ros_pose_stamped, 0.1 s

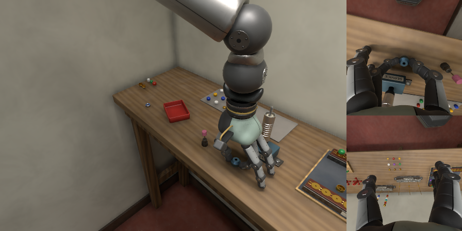R 476 -467 256, 0 0 -100, 0 100 0, 126, tips 0 -75 145, 23 74 147, 0 74 147, -23 74 147. L 547 54 21, 0 -5 -100, -7 100 -5, 18, tips 0 19 145, 23 -77 145, 0 -17 146, -23 -78 145. Base. Camera 220 -122 442, 50 61 -61, 74 -67 -7
right_pose: {position: {x: 0.4763, y: -0.4673, z: 0.2561}, orientation: {x: 0.000, y: -1.000, z: -0.001, w: 0.001}}
right_gripper: {position: 0.1261}
right_thumb: {thumb_x: 0.0000, thumb_y: -0.0753, thumb_z: 0.1451}
right_index: {index_x: 0.0230, index_y: 0.0736, index_z: 0.1467}
right_middle: {middle_x: 0.0000, middle_y: 0.0736, middle_z: 0.1467}
right_ring: {ring_x: -0.0230, ring_y: 0.0736, ring_z: 0.1467}
left_pose: {position: {x: 0.5469, y: 0.0539, z: 0.0210}, orientation: {x: 0.037, y: -0.999, z: 0.023, w: 0.003}}
left_gripper: {position: 0.0184}
left_thumb: {thumb_x: 0.0000, thumb_y: 0.0188, thumb_z: 0.1452}
left_index: {index_x: 0.0230, index_y: -0.0772, index_z: 0.1452}
left_middle: {middle_x: 0.0000, middle_y: -0.0174, middle_z: 0.1464}
left_ring: {ring_x: -0.0230, ring_y: -0.0779, ring_z: 0.1448}
base: {forward: 0.0000, left: 0.0000, turn_left: 0.000}

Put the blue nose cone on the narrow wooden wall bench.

right_pose: {position: {x: 0.4761, y: -0.4672, z: 0.2562}, orientation: {x: 0.000, y: -1.000, z: -0.001, w: 0.001}}
left_pose: {position: {x: 0.5472, y: 0.0538, z: 0.0185}, orientation: {x: 0.037, y: -0.999, z: 0.024, w: 0.002}}
left_gripper: {position: 0.0038}
left_thumb: {thumb_x: 0.0000, thumb_y: 0.0086, thumb_z: 0.1414}
left_index: {index_x: 0.0230, index_y: -0.0773, index_z: 0.1451}
left_middle: {middle_x: 0.0000, middle_y: -0.0045, middle_z: 0.1417}
left_ring: {ring_x: -0.0230, ring_y: -0.0786, ring_z: 0.1446}
base: {forward: -0.0001, left: 0.0000, turn_left: 0.000}
